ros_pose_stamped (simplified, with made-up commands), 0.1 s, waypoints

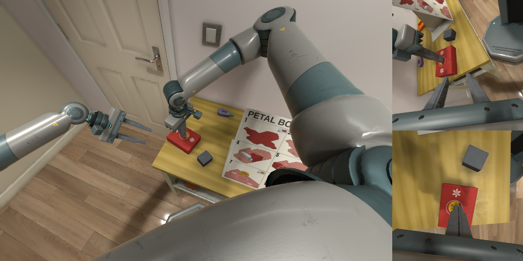R 503 -117 63, 1 -4 -100, -52 85 -4, 0. L 533 48 103, -15 -68 -72, -50 68 -53, 50. Base. Head -22 55. Camera 122 -27 661, 52 -22 -83, -38 -93 0
right_pose: {position: {x: 0.5029, y: -0.1166, z: 0.0634}, orientation: {x: -0.272, y: 0.962, z: -0.019, w: 0.001}}
right_gripper: {position: 0.0004}
left_pose: {position: {x: 0.5334, y: 0.0479, z: 0.1032}, orientation: {x: 0.218, y: -0.901, z: 0.335, w: 0.166}}
left_gripper: {position: 0.0498}
base: {forward: 0.0000, left: 0.0000, turn_left: 0.000}
head: {pan: -0.389, tilt: 0.968}

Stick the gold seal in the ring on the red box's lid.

right_pose: {position: {x: 0.5048, y: -0.1167, z: 0.0631}, orientation: {x: -0.274, y: 0.962, z: -0.022, w: 0.004}}
right_gripper: {position: 0.0002}
left_pose: {position: {x: 0.5334, y: 0.0477, z: 0.1033}, orientation: {x: 0.219, y: -0.901, z: 0.333, w: 0.169}}
base: {forward: -0.0001, left: 0.0000, turn_left: 0.000}
head: {pan: -0.388, tilt: 0.965}
